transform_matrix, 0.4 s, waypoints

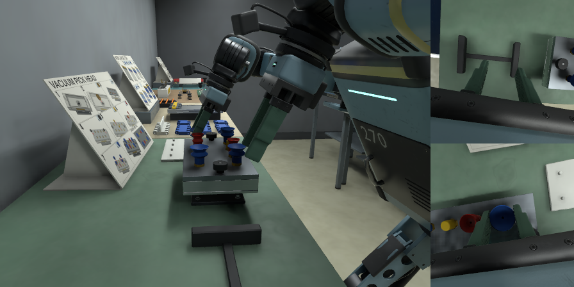R 531 -160 127, 45 3 -89, 5 -100 0, 38. L 458 212 196, 42 -5 -91, -11 -99 1, 46. Base. Camera 541 596 309, -8 -96 -28, -100 8 0
right matrix: 0.893 0.054 0.447 0.531 0.047 -0.999 0.026 -0.160 0.448 -0.002 -0.894 0.127; gripper: 0.038
left matrix: 0.901 -0.106 0.420 0.458 -0.093 -0.994 -0.050 0.212 0.423 0.006 -0.906 0.196; gripper: 0.046
base: 0.000 0.000 0.000

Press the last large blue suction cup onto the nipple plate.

right matrix: 0.897 0.054 0.438 0.531 0.047 -0.999 0.027 -0.160 0.439 -0.004 -0.899 0.131; gripper: 0.026
left matrix: 0.901 -0.106 0.420 0.458 -0.093 -0.994 -0.050 0.211 0.423 0.006 -0.906 0.196
